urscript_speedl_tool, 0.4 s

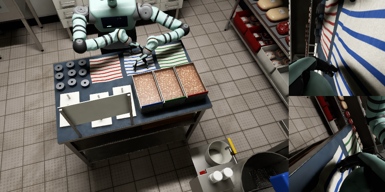R -56 1215 1077, 10 95 -30, 97 -2 25, 80, tips 13 -8 103, 18 86 104, 4 85 105. L -19 1214 930, 10 83 -54, 97 4 25, 80, tips 12 7 103, 18 -86 105, 3 -85 105. Base. Camera 2075, 0 87 50, 100 0 0

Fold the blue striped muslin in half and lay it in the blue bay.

speedl(in_tool([0.000, 0.000, 0.000, 0.00, 0.00, 0.00]), a=5) # right
rq_move(57) # right
set_thumb([-0.009, 0.005, 0.001]) # right
set_index([-0.001, -0.017, 0.004]) # right
set_middle([0.000, -0.005, 0.000]) # right
speedl(in_tool([0.000, 0.000, 0.000, 0.00, 0.00, 0.00]), a=5) # left
rq_move(63) # left
set_thumb([-0.007, -0.009, 0.002]) # left
set_index([0.000, 0.007, 0.001]) # left
set_middle([0.000, 0.008, 0.000]) # left
set_base([0.000, 0.000, 0.000])
